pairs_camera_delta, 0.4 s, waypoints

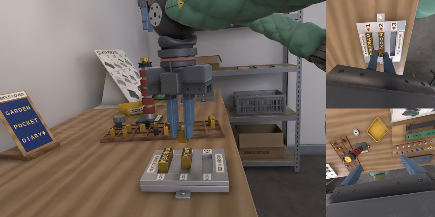R -57 -310 1061, 8 98 20, 10 -21 97, 110. L 35 42 519, 7 98 21, 91 3 -42, 17. Camera 234, -7 -98 -20

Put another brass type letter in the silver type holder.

R: position x=+0 y=+0 z=+1 rotation rx=-0.1 ry=+0.0 rz=+0.1 | L: position x=+5 y=+35 z=-12 rotation rx=-1.3 ry=-15.3 rz=-3.4 grip=-17
